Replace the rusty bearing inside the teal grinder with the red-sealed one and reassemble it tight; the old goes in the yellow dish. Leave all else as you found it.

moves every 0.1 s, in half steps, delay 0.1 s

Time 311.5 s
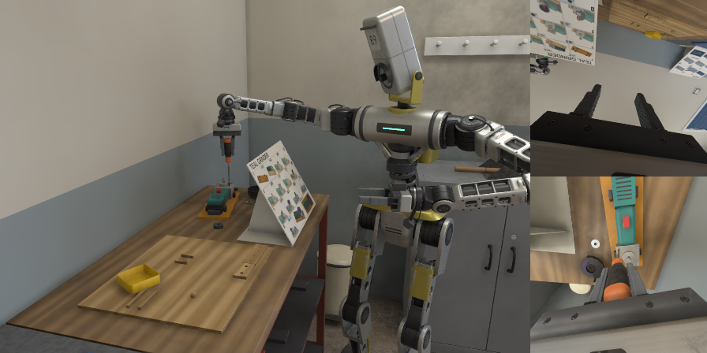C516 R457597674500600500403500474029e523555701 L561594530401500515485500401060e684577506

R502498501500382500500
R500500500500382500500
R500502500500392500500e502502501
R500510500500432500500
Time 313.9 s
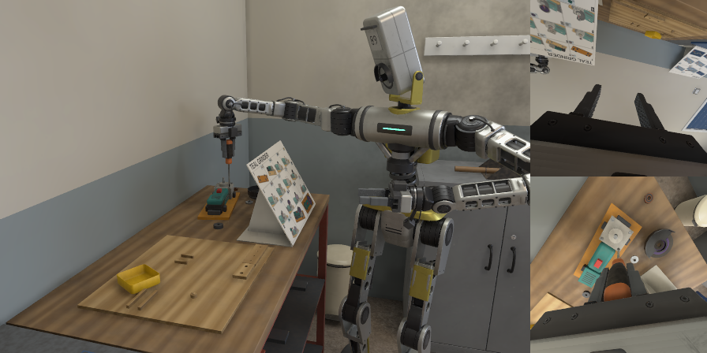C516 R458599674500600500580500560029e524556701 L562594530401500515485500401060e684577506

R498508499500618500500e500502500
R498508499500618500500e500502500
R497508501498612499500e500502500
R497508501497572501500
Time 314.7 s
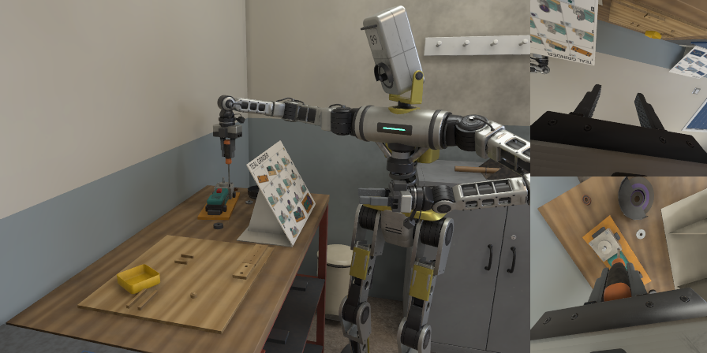C516 R458599674500600500590500457029e523556701 L562594530401500515485500401060e684577506

R498496499
R498488499500492500500
R500488500499452502500
R502494501500408500500
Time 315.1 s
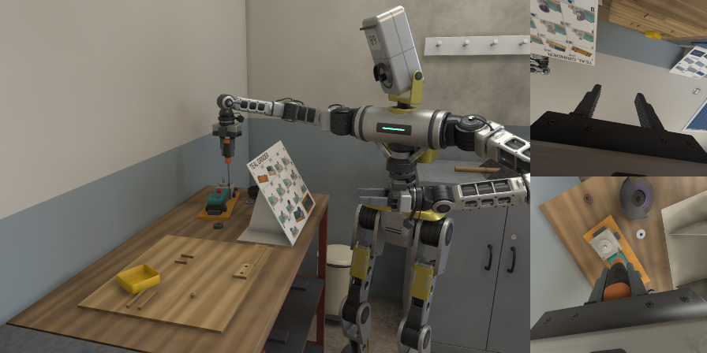C516 R457598674499600500596501471029e523556701 L561594530401500515485501401060e684577506

R500498500500388500500e500502500
R498500499500384500500
R500500500500382500500
R500498500500382500500e502502501
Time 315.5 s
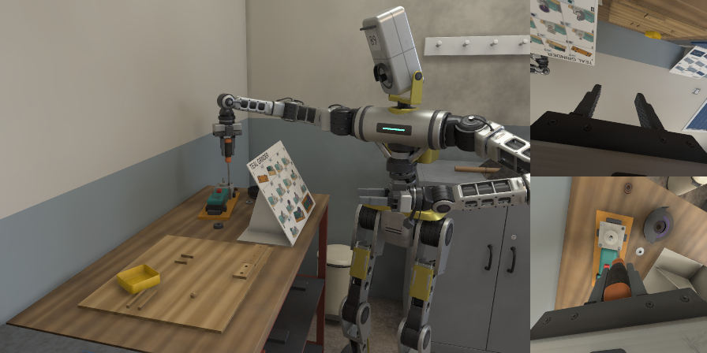C516 R457598674500600500585500553029e523556701 L561594530401500515485500401060e684577506

R500498500499382502500
R500500500500382500500
R500500500502384501500
R500500500500384500500e502504501
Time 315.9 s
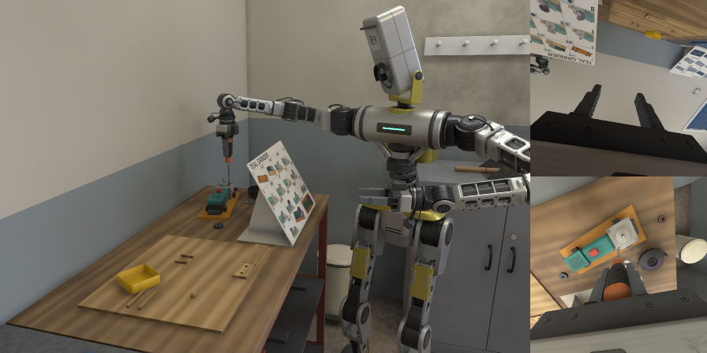C516 R457597674500600500514500599029e523555701 L561594530401500515485500401060e684577506

R500500500500382500500
R500500500500382500500
R500500500500382500500e500502500
R500498500500382500500
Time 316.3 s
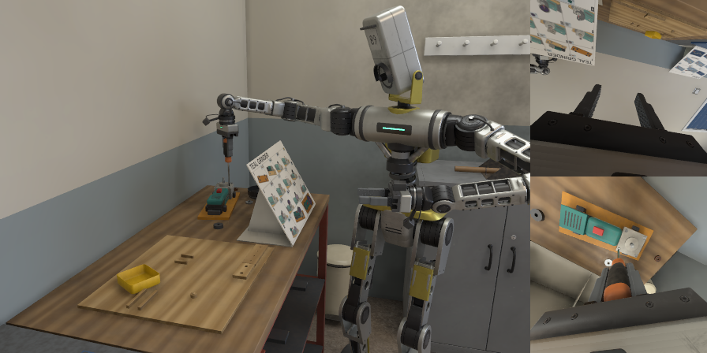C516 R457597674500600500441500581029e523556701 L561594530401500515485500401060e684577506

R500500500500382500500
R500500500500384500500e502500501
R500500500500384500500
R500500500500382500500
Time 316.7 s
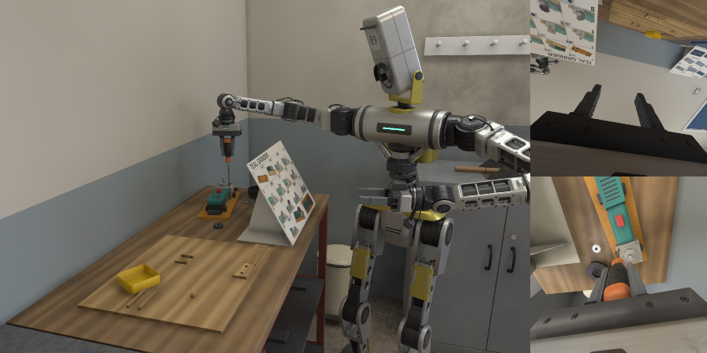C516 R457597674500600500400500496029e523556701 L561594530401500515485500401060e684577506

R500500500500382500500e502502501
R500498500500382500500
R500498500500382500500
R500502500500390500500e502502501
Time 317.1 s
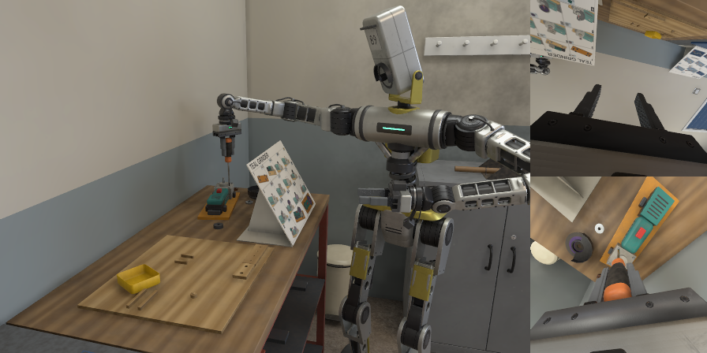C516 R457597674500600500440500420029e523555701 L561594530401500515485500401060e684577506

R500510500500432500500
R500516500500484500500
R500512500500544500500
R501508498500592500500 L500500500
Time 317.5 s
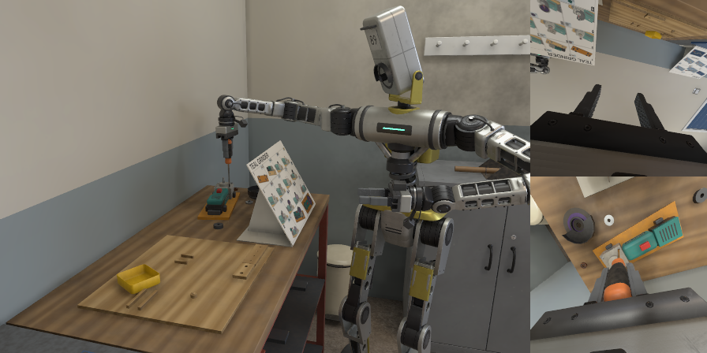C516 R457599674500600500453500412029e523556701 L561594530401500515485500401060e684577506

R500506500500614500500e497504501
R500506500498618499500
R500506500498620499500
R501506498498620499500
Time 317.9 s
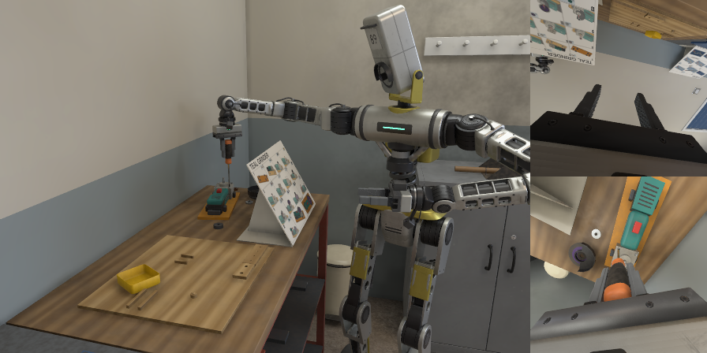C516 R457599674500600500403500477029e523556701 L562594530401500515485500401060e684577506

R501506498498618499500e502502501
R499506497498618499500
R499506497498620499500e500506500
R499506497497620501500
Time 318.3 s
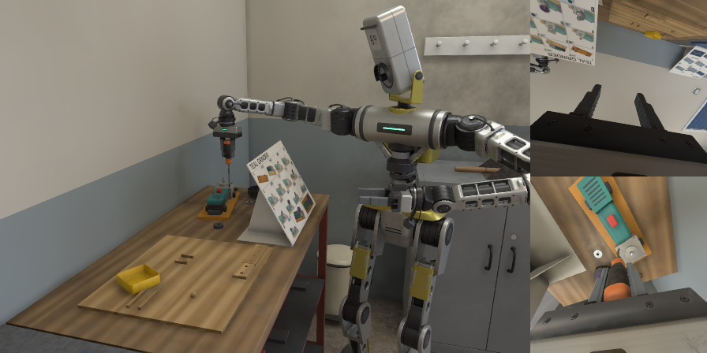C516 R457599674500600501420500560029e523556701 L561594530401500515485500401060e684577506

R498506499497620501500
R498506499497618501500
R499506497497618501500e499504502
R499506497497620501500
